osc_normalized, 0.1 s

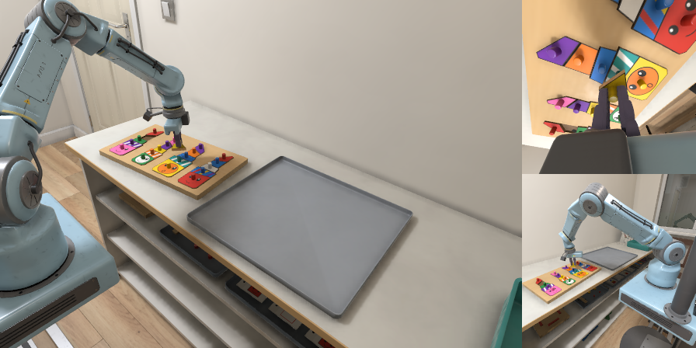R 587 212 88, 1 -10 -99, -72 -70 6, 11. Base. Camera -6 -645 637, 64 54 -55, 66 -75 4

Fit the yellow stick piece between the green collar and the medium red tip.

[0.008, 0.181, 0.001, -0.002, 0.014, 0.193, 0.99, 0.000, 0.000, 0.000]
